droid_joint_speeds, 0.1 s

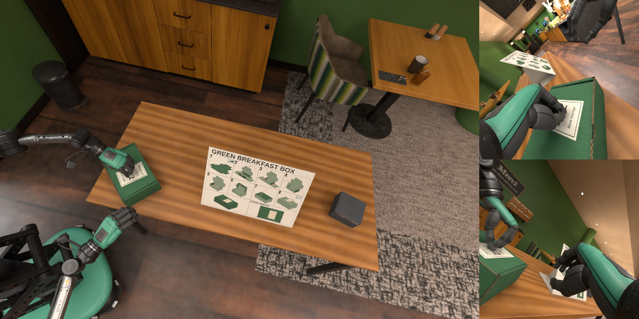R joints 17 62 -25 133 -21 -33 77, 545 -167 150, 75 22 -62, 59 18 79, 20, tips 16 29 125, 21 64 125, 4 64 126, -13 65 121, -28 67 110. L joints 65 32 -49 91 71 -59 -15, 602 30 90, 12 -18 -98, -53 82 -21, 0, tips 15 -45 123, 22 -52 126, 4 -50 125, -13 -51 122, -27 -53 109. Torso joints 182. Base. Camera 664 -568 1065, 35 34 -87, 80 -59 9

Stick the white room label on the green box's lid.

[0.18, 0.32, -0.02, 0.04, 0.50, 0.03, -0.05, 0.61, 0.004, -0.057, 0.000, 0.000, 0.053, -0.004, 0.000, 0.057, 0.000, 0.000, 0.047, 0.000, 0.000, 0.048, 0.000, 0.08, 0.08, 0.08, 0.17, 0.01, -0.15, 0.17, 0.94, -0.005, 0.156, 0.025, 0.005, -0.134, 0.019, -0.005, -0.127, 0.021, 0.000, -0.106, 0.010, -0.015, -0.110, 0.015, 0.001, 0.000, 0.000, 0.00]
